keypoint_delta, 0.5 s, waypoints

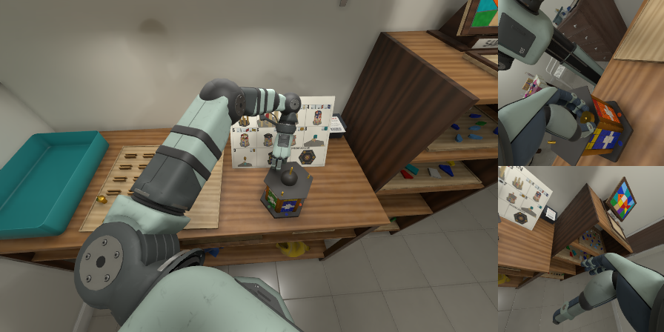R 401 262 80, 0 100 0, 55 -1 84, 81, tips 13 -10 103, 18 89 104, 3 90 105, -11 90 102. L 95 518 402, 2 100 -1, 19 1 98, 18, tips 13 -23 104, 20 -54 105, 4 -54 105, -8 -36 47. Base. Head 33 53. Camera 684, 0 80 60, 100 0 0

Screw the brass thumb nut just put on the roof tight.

R500500499 L502501502511499469482500527t501484495i499506498m501507497r500501501 B500500500
